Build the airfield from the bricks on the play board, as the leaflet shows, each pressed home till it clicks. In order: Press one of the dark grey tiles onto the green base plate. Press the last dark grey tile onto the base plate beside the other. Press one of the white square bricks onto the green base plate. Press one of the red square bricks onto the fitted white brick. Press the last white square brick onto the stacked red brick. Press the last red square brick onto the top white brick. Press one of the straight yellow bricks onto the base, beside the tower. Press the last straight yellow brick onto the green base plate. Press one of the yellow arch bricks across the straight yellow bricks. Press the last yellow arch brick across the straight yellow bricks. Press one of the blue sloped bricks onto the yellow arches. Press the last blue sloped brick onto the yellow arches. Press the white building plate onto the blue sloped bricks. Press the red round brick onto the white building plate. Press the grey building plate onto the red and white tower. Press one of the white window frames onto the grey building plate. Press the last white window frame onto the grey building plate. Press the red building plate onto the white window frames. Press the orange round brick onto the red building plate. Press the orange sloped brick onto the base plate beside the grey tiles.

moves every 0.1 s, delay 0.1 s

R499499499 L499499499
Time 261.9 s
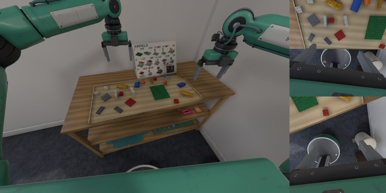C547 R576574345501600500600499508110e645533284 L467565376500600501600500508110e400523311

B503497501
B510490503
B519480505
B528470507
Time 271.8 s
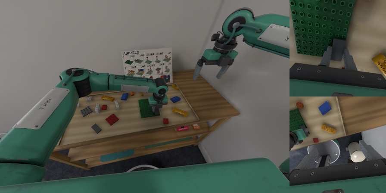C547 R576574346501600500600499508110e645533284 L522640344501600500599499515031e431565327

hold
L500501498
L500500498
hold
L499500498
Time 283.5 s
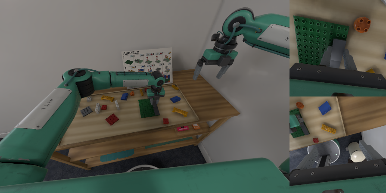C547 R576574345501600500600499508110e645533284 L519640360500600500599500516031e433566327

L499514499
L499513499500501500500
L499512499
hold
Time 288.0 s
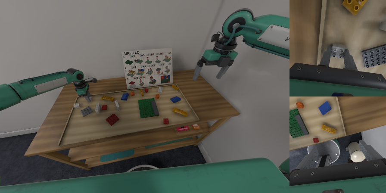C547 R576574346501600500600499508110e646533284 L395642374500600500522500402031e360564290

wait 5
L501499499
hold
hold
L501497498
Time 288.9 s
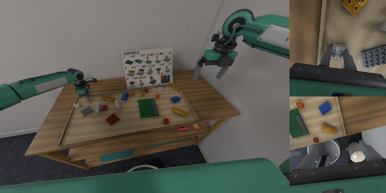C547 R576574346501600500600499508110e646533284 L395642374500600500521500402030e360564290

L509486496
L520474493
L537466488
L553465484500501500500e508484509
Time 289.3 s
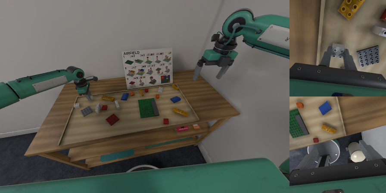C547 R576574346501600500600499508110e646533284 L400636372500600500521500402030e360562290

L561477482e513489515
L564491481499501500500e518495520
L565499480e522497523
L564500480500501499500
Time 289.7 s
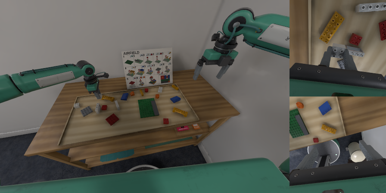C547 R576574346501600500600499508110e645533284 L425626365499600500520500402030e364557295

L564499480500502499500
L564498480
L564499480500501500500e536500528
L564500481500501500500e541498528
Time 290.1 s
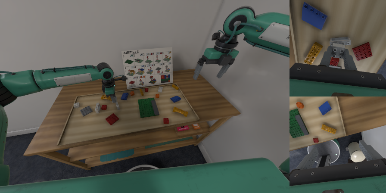C547 R576573346501600500600499508110e645533284 L454625356500600500518500402030e376556306

L564500481e544500527
L563501480500502499500e545503524
L561505481e547505522
L556512482e548509519
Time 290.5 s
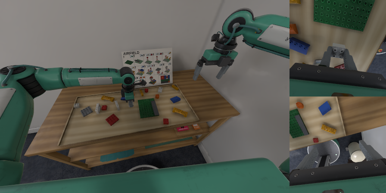C547 R576574346501600500600499508110e645533284 L482627347500600500517500401030e395556317

L541519487501501500500e537514514
L525524491e526516508
L511516495
L502505498500500499500
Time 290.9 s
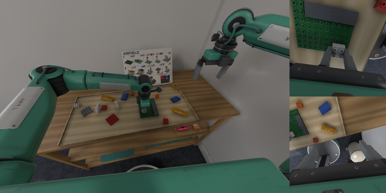C547 R576574346501600500600499508110e645533284 L501635341499600500515500401030e412561324

L499499499
hold
L499500499
L497503499
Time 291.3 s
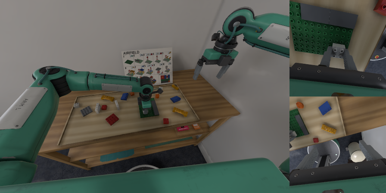C547 R576574346501600500600499508110e645533284 L502636341500600500515500401030e412561324

L494506498500499499500
L495507498
L498505499
hold
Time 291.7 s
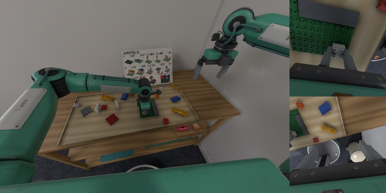C547 R576574346501600500600499508110e645533284 L501639341501600500516500401030e411563323

hold
hold
L499500500
hold
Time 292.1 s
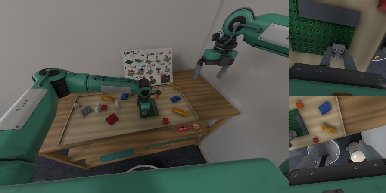C547 R576574346501600500600499508110e645533284 L501639341501600500516500401030e411563323

hold
L500500499
hold
L499501499
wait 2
L499502499
L500504499
L500508499
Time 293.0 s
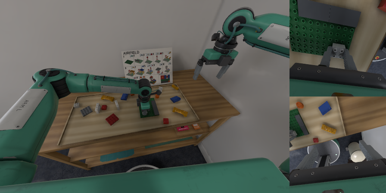C547 R576574346501600500600499508110e645533284 L501639341501600500516500401030e411564323

L500511499
L500509499
hold
hold
R493511497 L499504499
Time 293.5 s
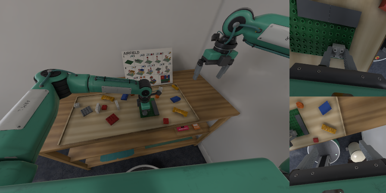C547 R576574346501600500600499508110e645533285 L501640342501600500516500401030e411564324

R486524493500501500484 L499500499
R475537487500503500500e496504510 L500499499
R466546482500504500463e492503516 L500499499500500500510
R461550479500503500500e487504522 L499499498500500500508
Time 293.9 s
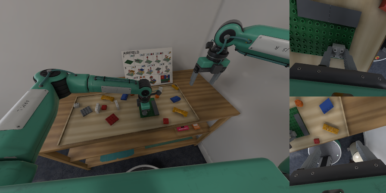C547 R570584343501600500600499506094e644535286 L501640341501600500516500401030e411564323

R459552479500503500473e484506527 L499497498
R458552479500504501500e478508532 L499486499
R459552479500504501500e473510535 L496475500
R461552480500504500500e470513537 L485472501500499500500
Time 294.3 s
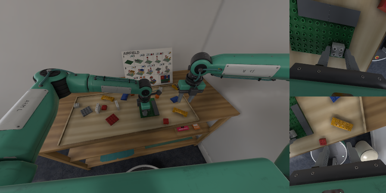C547 R552608334501600500600499501046e637537298 L501638341500600500516500401038e411563323

R463550481500504500500e469516536 L471475503500498500500
R471540486e474517528 L455485505500498500500
R482529491501501501500e483514517 L443495506500497500503
R492515495501501501500 L438499506500497500500
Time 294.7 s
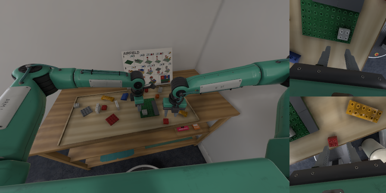C547 R537629327501600499600499496046e624543313 L489628343500600500518500402038e400557319

L437499507500497500500e452499472
L437499507500497501500e456498471
L437499507500497501500e460500470
L437500507500497500500e461500467
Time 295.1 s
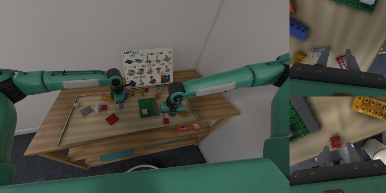C547 R535633326500600500600500495046e622545315 L461628347500600500523500403041e378556307

L437501507500496500504e467500468
L437499508500496501500
L438499508500497501500
L438498507500497500500
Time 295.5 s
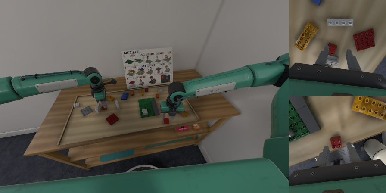C547 R535632326500600500600500495046e623544315 L433627351500600500528500404045e362556292

L438499507500497500500e480499472
L438500507500497501500
L438500508500496501500
L440501507
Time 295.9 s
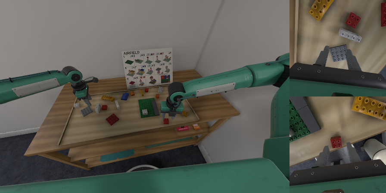C547 R535633326500600500600500495046e623545315 L406628355500600500532500405045e352557279

L445503506500497500500e492502485
L459511504e496502492
L474517503500498501500
L489512501
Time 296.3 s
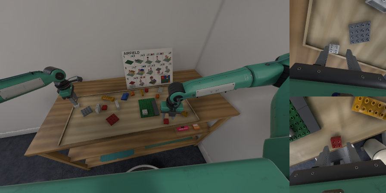C547 R535633326500600500600500495046e623545315 L382631358501600500537499407045e348558272

L498503500
hold
hold
hold
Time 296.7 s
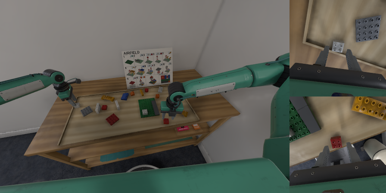C547 R535633326500600500600500495046e623545315 L379634358500600500537500407045e348559272

hold
L502499500
R501499499
hold
hold
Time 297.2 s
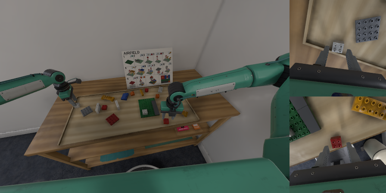C547 R535633326500600500600500495046e623545315 L379634359500600500537500407045e348559272

R498514499
R497526499
R498523499 L501499499
R500512499500500500500
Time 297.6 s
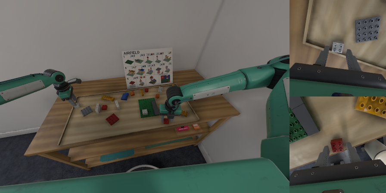C547 R535640326500600500600500495046e621548317 L379634359500600500537500407045e348559272

R500505499
hold
hold
R501499499500500500474
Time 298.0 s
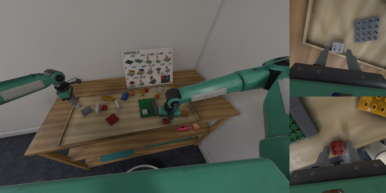C547 R534643326500600500600500495046e620550318 L379634358500600500538500407045e348559272

hold
hold
hold
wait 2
R492486504500498500500
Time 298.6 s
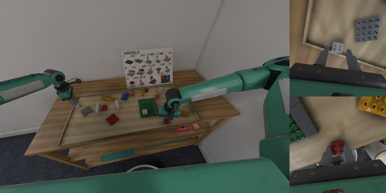C547 R534642326500600500600500495031e620550318 L379634358500600500537500407045e348559272

R481474509500496500500
R465472516500494500500e466483518
R451477523500492500500
R445486527500491500500
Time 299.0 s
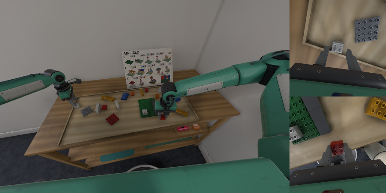C547 R525634330500600500600500501031e612546322 L379634358500600500537500407045e348559272

R447496525501491500500
R460502518501493501500
R476505511501495501500
R490504505
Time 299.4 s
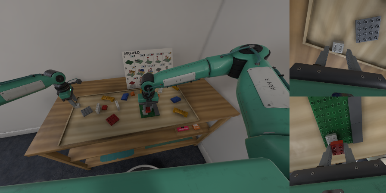C547 R504632340501600499599499513031e592546331 L379635358500600500537500407045e349560272

hold
hold
hold
R501503499
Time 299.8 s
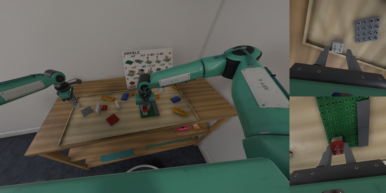C547 R501633342500600500599500515031e589547332 L379635358500600500537500407045e348559272

R501507498499499500500e497502501
R501507498
R501505499
hold
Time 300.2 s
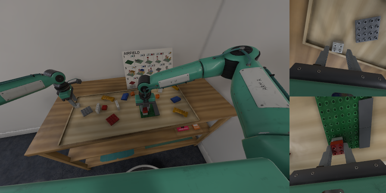C547 R501635342500600499599500516031e588547332 L379635358500600500537500407045e349559272

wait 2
R502501500
R502500500
R502500499
hold
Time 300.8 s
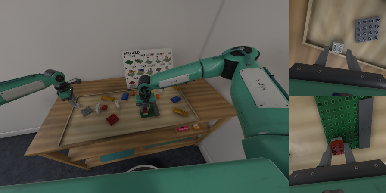C547 R501636342500600499599500516031e588548332 L379635358500600500537500407045e349559272

hold
R501500499
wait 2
R501502499
R501504499
R501508499
R501511499
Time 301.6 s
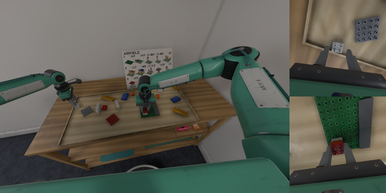C547 R501636342500600500599500516031e588548333 L379634358500600500538500407045e348559272

R501509499
hold
hold
R501504499 L500509500
R501500499 L500519500
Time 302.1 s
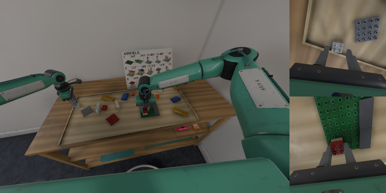C547 R501637342500600500599500516031e588549333 L379635359500600500537500407045e348560273

R501499499 L501517499
L501509499
hold
hold
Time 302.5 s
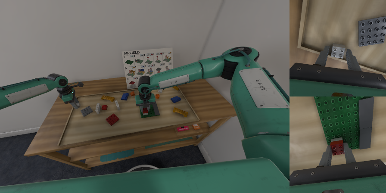C547 R501636342500600499599500516031e588548332 L379642358500600500537500407045e349562273

R501499499500500500510 L501498499501500500474
R501499499500500500508 L501499499
hold
hold
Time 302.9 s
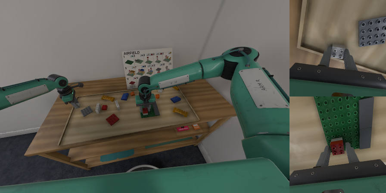C547 R501637342500600499599500516040e588548333 L379642358500600500537500407030e349562273

hold
hold
R500487499 L510491498500501500500
R502476500 L522482496
R508478505500503500500 L539471494500502500500
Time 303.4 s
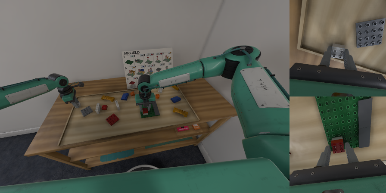C547 R501633342500600499599500516039e589547332 L382639358500600500537500407030e349562273

R515486513500507500503 L554465493500503500500e509488516
R527493525500513500500 L563468493500503500500e512488521
R538498537500518500512 L566478491499503500500e516490526
R543499542500520500500 L566489490499504500500e519493529
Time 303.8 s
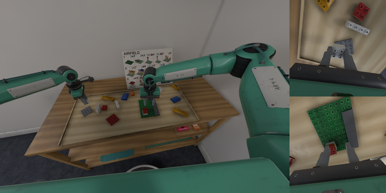C547 R510628350501600499600499501052e595544330 L406627355500600501533501406030e352557278

R545499544500521500513 L566496491500504500500
R546499544501521500500e521502491 L565498491500503500500
R546499545501521500511 L565499491500503500500
R546498545501521500500 L565499491500503499500
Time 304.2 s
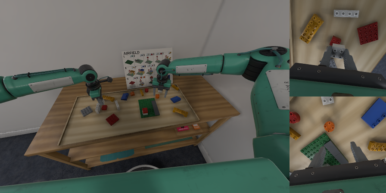C547 R530628370500600499595499470076e606545325 L435625351499600500528500404030e361555291

R545499544501522500500 L565500491500504499500e537501535
R545499544501522500500 L565499491500504500500e541499535
R545500544501521500500 L565499491500503500500e545500534
R544502544501520500500 L565499491500503499500e549502532
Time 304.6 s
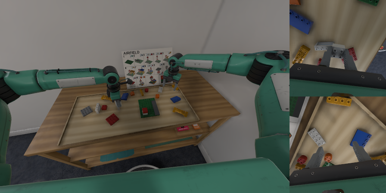C547 R550628390500600499580500440077e611548322 L464625346499600500523500403030e377555306

R540506540501519499500 L564499491500503499500e549502528
R529514530501514499500 L562499491501503499500e552502525
R518520518501509500500 L557500492501503500500e551504521
R507514508 L543502493500503500500e538505514
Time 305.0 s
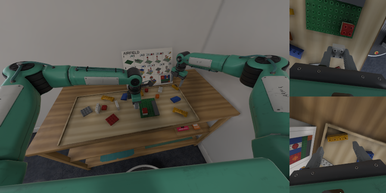C547 R566633405500600499562500422077e609552324 L492625342499600500518500402030e399554319

R501504502 L526505495500502499500e525506508
L511503497
R498498498500500499500
hold
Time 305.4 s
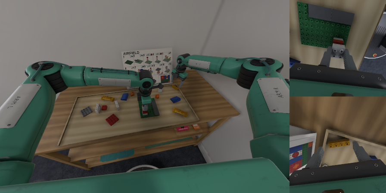C547 R567636406500600500561500421077e608555325 L502627341500600500516500401030e411556323

R499499499
hold
hold
R498498498 L498500499
L497500499
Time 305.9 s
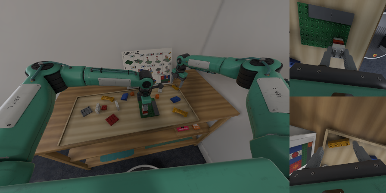C547 R567636406500600499561500421077e607555325 L502627341500600500516500401030e411556323

R498498499
hold
L499499499
hold
L499501499
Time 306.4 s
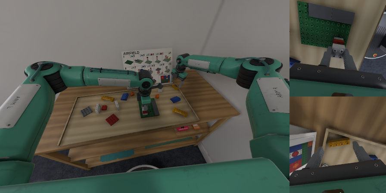C547 R567636406500600499561500421077e607555325 L501627341500600500516500401030e411556323

L500505499
L501507499
L500506499
L499504499
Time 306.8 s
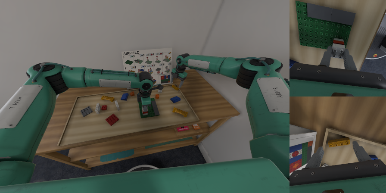C547 R567636406500600499561500421077e607555325 L502629341500600500516500401030e411558323

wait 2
L499502499
L499504499
L499508499
L499511499
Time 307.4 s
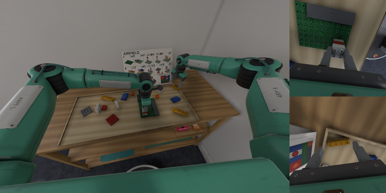C547 R567636406500600500561500421077e607555325 L502630341500600500516500401030e411559323

L499509499
hold
hold
L499504499
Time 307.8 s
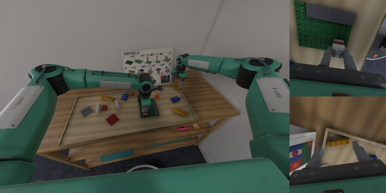C547 R567636407500600500561500421077e607555326 L502631342500600500516500401030e412559324

L499500499
L499499499
L499499499500500500510
L499499498500500500508
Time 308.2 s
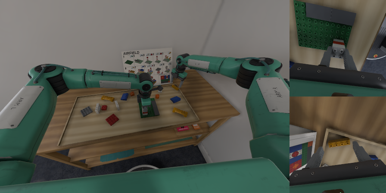C547 R567636406500600499561500421077e607555325 L502631341500600500516500401032e411559323

hold
hold
L499497500
L499491500
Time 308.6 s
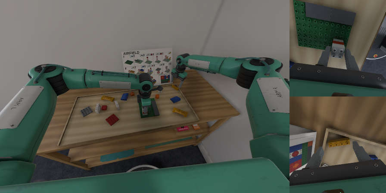C547 R567636406500600499561500421077e607555325 L502631341500600500516500401038e411559323

L499484499
L497482499
L492484500e495491498
L477491502500501500500e482493494
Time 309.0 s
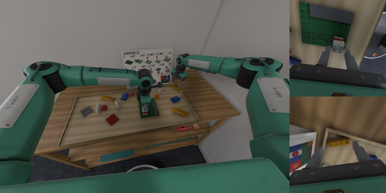C547 R567636406500600499561500421077e607555325 L501625341500600500516500401038e410556323

L461496504500502500503e466497488
L446499507500503500500e455499482
L438500509500504500506e450500477
L435499509500504500500
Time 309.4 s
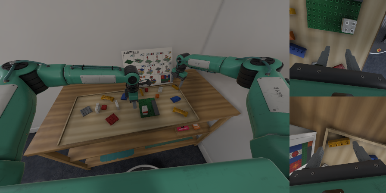C547 R567635406500600499561499421077e607554325 L482622344500600500512500401044e397553318

L435500508500503500500
L434501509500503500500
L435503509500504500500e462501469
L437513509500503501500
